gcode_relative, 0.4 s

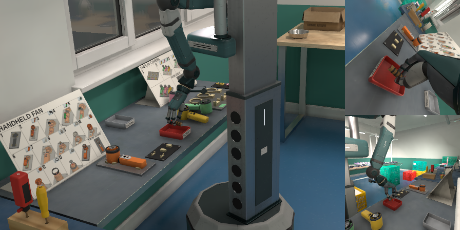R 80 342 62, 16 2 -99, -13 99 0, 13, tips 15 32 124, 22 60 126, 4 60 125. Base. Camera -1510 1743 939, 70 -61 -37, -67 -74 -6

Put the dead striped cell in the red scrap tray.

G91 G1 X0.2 Y0.0 Z-8.3 A0.0 B0.0 C0.0 S0.2
M100 (thumb) 1.1 -0.2 -0.3
